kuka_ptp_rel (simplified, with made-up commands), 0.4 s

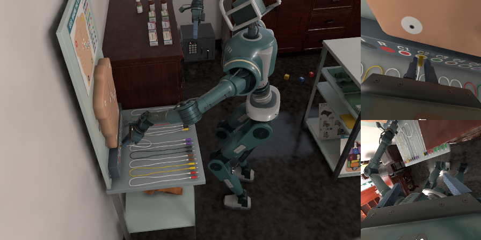R joints -25 132 52 119 -22 60 -143, 324 -87 1177, -5 60 -80, 17 -79 -59, 110. L joints 90 59 -124 88 36 -38 -92, 587 432 821, 64 23 -73, 34 -94 0, 19. Torso joints 376. Base. Camera -22 1460 2028, 21 -71 -68, -97 -24 -4

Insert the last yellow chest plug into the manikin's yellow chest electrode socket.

L: PTP_REL {A1 1.78, A2 10.91, A3 0.66, A4 21.25, A5 -7.14, A6 -11.65, A7 4.07}
